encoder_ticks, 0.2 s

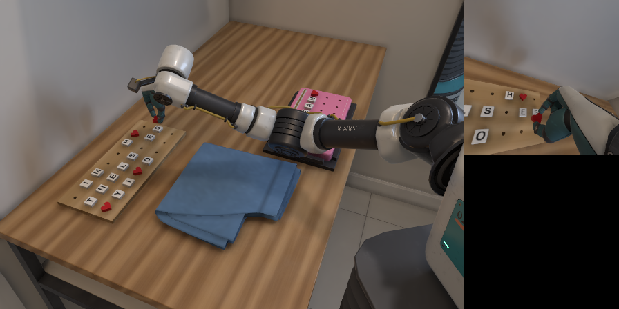R joints 43 48 73 14 -87 42, 512 -659 96, 1 -1 -100, 47 -88 1, 9, tips 15 30 124, 15 64 125, 7 45 63, -10 42 56, -22 42 51. Torso joints 259. Base. Camera 475 242 710, -14 -74 -65, -98 19 0
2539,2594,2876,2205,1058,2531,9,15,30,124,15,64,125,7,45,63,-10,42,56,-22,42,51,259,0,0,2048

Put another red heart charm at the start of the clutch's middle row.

2529,2599,2895,2210,1049,2540,0,16,37,122,16,56,122,7,45,63,-11,42,56,-21,42,51,259,-16,20,2028
